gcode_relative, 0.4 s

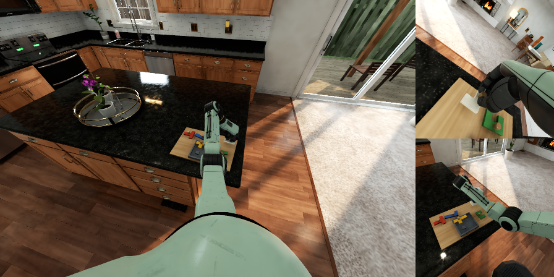R 751 53 93, 0 0 -100, 1 -100 0, 8, tips 20 42 148, 31 70 150, 9 69 150, -13 50 68. Base. Camera 107 22 778, 65 19 -74, 28 -96 0

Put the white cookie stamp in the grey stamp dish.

G91 G1 X-6.0 Y9.7 Z11.8 A0.1 B0.1 C13.0 S0.0
M100 (ring) 0.0 0.9 -0.3
